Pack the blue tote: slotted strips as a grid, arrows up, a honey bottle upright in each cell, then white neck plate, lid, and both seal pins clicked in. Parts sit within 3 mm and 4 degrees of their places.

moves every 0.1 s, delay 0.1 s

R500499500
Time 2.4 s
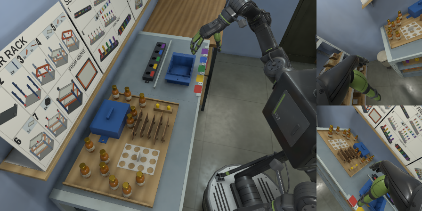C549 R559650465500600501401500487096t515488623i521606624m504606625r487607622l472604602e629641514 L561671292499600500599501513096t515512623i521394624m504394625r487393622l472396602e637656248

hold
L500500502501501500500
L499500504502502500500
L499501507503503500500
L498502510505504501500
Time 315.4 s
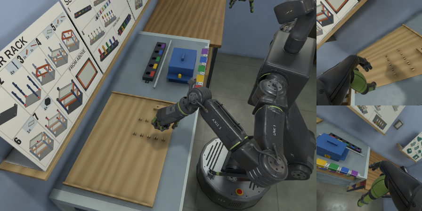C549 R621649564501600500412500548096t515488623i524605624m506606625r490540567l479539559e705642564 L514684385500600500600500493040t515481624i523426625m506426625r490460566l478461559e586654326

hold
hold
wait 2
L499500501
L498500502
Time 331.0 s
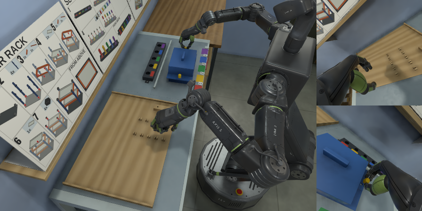C549 R549708555496600499402497521011t515534624i524560625m507558625r490543557l479542552e648661576 L513685384500600500600500494040t515481624i523426625m506426625r490460566l478461559e587654326

R502505500501500497500
R502505500
R501506500
R501507500
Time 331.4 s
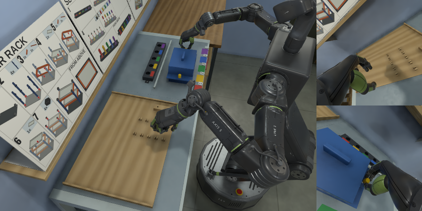C549 R549710555501600500402501521011t515534624i524560625m507558625r490543557l479542552e646661575 L513685384500600500600500494040t515481624i523426625m506426625r490460566l478461559e587654326

R501506500
R501504500
Rt500508498m500496498r500500499l500500499
hold
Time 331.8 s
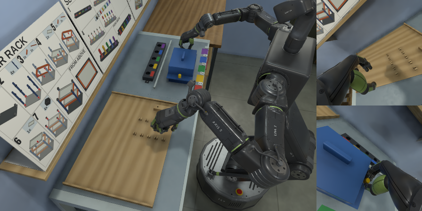C549 R549712555500600500402500521010t515534624i524560625m507558625r490543557l478542552e645662575 L513685384500600500600500494040t515481624i523426625m506426625r490460566l478461559e587654326

Rt500509498
R502503501
R502506501t501510497
R501509501t501509497
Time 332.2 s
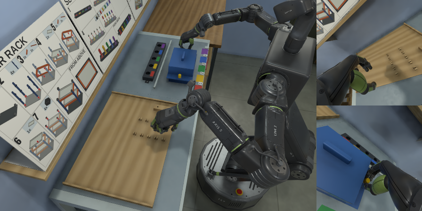C549 R549712555500600500402500521010t515534624i524560625m507558625r490543556l478542551e646662575 L513685384500600500600500494040t515481624i523426625m506426625r490460566l478461559e587654326

R501512500i499496499
R501512500
R502514500t501511497i499494499m499495499
R502515501t502515496i499492498m499494498
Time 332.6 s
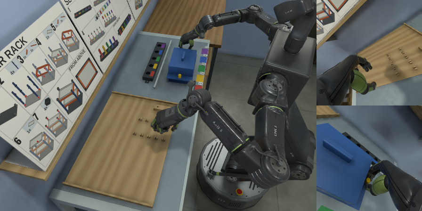C549 R549716555500600500402500521010t514534624i524560625m506557624r490543556l478542551e646664575 L514685384500600500600500494040t515481624i523426625m506426625r490460566l478461559e587654326

hold
Rt502512497i499494498m500497499
R501510501t502510497i499495498m500498499
Rt502508498i499496498
R501509501t502504499i499498499m501500500
